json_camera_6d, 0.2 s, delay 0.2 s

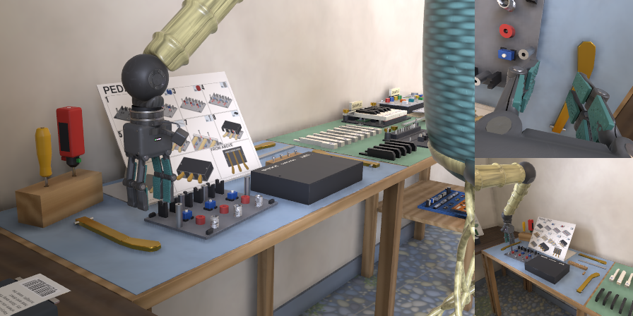R -170 74 1095, 0 97 25, -66 19 -73, 52. Camera 432, 0 -97 -26
{"arm": {"position": [-0.170, 0.074, 1.095], "rotation": [0.756, 0.162, -0.635, -0.655, 0.194, -0.730], "gripper": 0.052}}

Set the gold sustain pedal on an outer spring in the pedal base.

{"arm": {"position": [-0.240, 0.092, 1.090], "rotation": [0.724, 0.176, -0.667, -0.689, 0.180, -0.702], "gripper": 0.060}}
